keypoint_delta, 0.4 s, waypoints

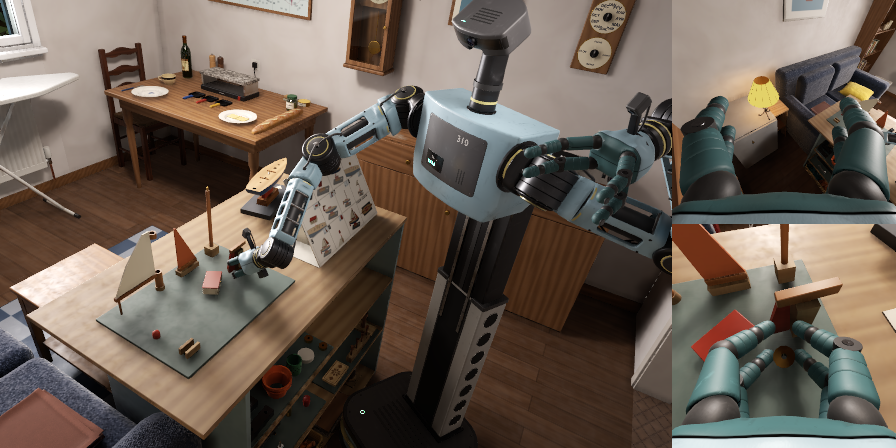R -210 865 1096, -54 64 55, 71 0 70, 17, tips 19 -16 132, 19 16 131, -19 19 132, -19 -19 132. L 349 279 589, -87 33 -38, -41 -3 91, 112, tips 19 66 131, 19 -66 131, -19 -66 131, -19 66 131. Base. Camera 924, 5 54 84, 100 -8 0

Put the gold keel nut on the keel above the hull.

R500478500497500498503500504t500500500i500501500m500496499r500504499 L500500500
